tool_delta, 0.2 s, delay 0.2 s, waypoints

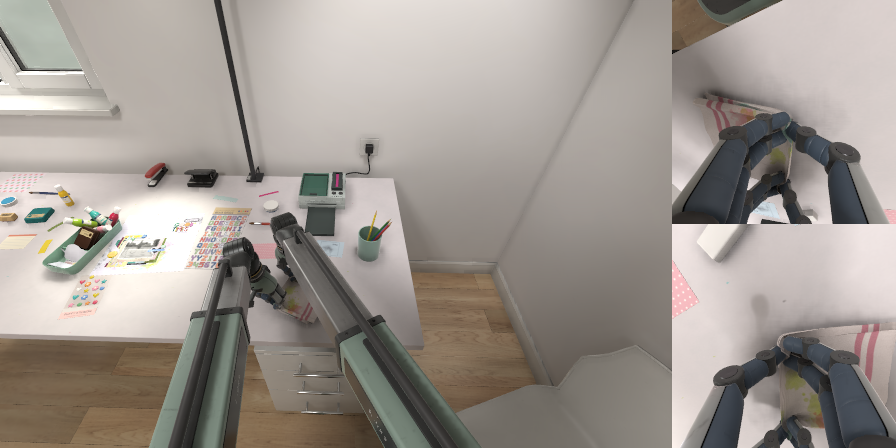R -140 807 645, -1 99 12, 93 6 -37, 0, tips 0 -6 145, 12 7 143, -12 5 147. L -179 806 541, 25 97 6, -91 21 34, 0, tips 0 9 144, 12 -2 145, -12 -3 146. Camera 1574, 0 67 74, 100 0 0

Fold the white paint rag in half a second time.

R501498501502501500500t500531478i500483491m500470482 L501504501500500500500t500468479i500523485m500527483
